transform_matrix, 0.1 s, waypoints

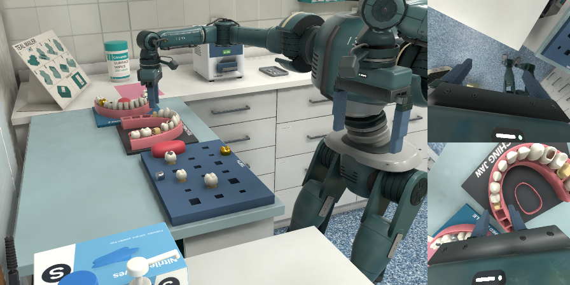R 425 -521 97, 0 0 -100, 62 79 0, 41. L 391 329 251, 0 0 -100, 0 -100 0, 110. Base. Camera 953 765 530, -47 -79 -40, -85 52 -3
right matrix: -0.787 0.616 0.001 0.425 0.616 0.787 0.003 -0.521 0.000 0.003 -1.000 0.097; gripper: 0.041
left matrix: 1.000 0.001 0.000 0.391 0.001 -1.000 -0.001 0.329 0.000 0.001 -1.000 0.251; gripper: 0.110
base: 0.000 0.000 0.000

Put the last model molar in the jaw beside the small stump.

right matrix: -0.720 0.694 0.002 0.434 0.694 0.719 0.002 -0.468 0.000 0.003 -1.000 0.107
left matrix: 1.000 0.001 0.000 0.391 0.001 -1.000 -0.001 0.328 0.000 0.001 -1.000 0.251
base: 0.000 0.000 -0.001
